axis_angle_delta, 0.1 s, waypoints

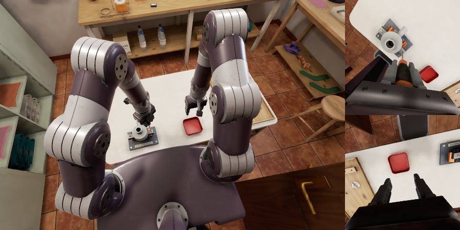R 364 -216 226, -1 0 -100, 0 100 0, 60. L 356 30 230, 1 0 -100, 59 -81 1, 30. Base. Head -13 63. Camera 4 -16 954, 44 -11 -89, -23 -97 0

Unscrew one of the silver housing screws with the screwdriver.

right position: 0.0 0.0 0.0; rotation: 0.26 0.02 -0.97 0.6
left position: 0.0 0.1 -0.7; rotation: -0.09 -0.01 1.00 0.7; gripper: 0.0
head: -0.3 -0.5
